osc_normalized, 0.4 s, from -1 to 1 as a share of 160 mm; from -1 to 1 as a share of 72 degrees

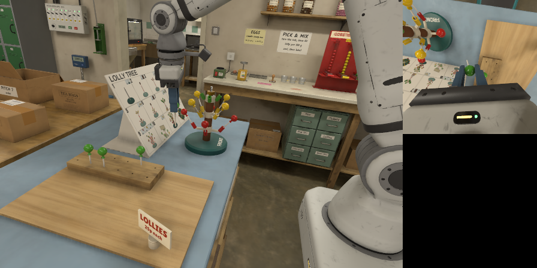R 560 -116 217, -4 -14 -99, -24 96 -13, 23. Base. Camera 322 466 421, 23 -88 -42, -95 -29 8

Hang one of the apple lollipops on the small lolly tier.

[-0.142, -0.327, 0.190, -0.125, 0.034, 0.127, 1.00, 0.000, 0.000, 0.000]
